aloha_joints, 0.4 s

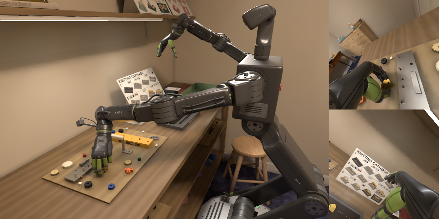R joints 112 36 -78 84 -102 92 -134, 563 -177 385, 0 0 -100, 100 0 0, 96, tips 15 -12 123, 21 106 124, 4 106 125, -13 107 122, -28 104 102. L joints 79 42 -95 48 62 -97 126, 536 508 23, 0 0 -100, 47 -88 0, 23, tips 15 -26 125, 24 -64 125, 6 -65 125, -10 -40 61, -21 -40 55. Torso joints 383. Base. Camera -33 1055 574, 42 -83 -37, -90 -44 -1
[1.380, 0.733, -1.653, 0.832, 1.077, -1.693, 2.196, 0.24, 0.015, -0.026, 0.125, 0.024, -0.064, 0.125, 0.006, -0.065, 0.125, -0.010, -0.040, 0.061, -0.021, -0.040, 0.055, 1.958, 0.630, -1.355, 1.464, -1.785, 1.608, -2.334, 1.00, 0.015, -0.012, 0.123, 0.021, 0.106, 0.124, 0.004, 0.106, 0.125, -0.013, 0.107, 0.122, -0.028, 0.104, 0.102, 0.383, 0.000, 0.000, 0.000]

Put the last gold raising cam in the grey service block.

[1.428, 0.761, -1.640, 0.881, 1.069, -1.753, 2.186, 0.09, 0.016, -0.044, 0.120, 0.023, -0.056, 0.123, 0.005, -0.056, 0.122, -0.010, -0.041, 0.057, -0.021, -0.040, 0.052, 1.959, 0.632, -1.354, 1.466, -1.785, 1.609, -2.334, 1.00, 0.015, -0.012, 0.123, 0.021, 0.106, 0.124, 0.004, 0.106, 0.125, -0.013, 0.107, 0.122, -0.028, 0.104, 0.102, 0.383, 0.000, 0.000, 0.000]
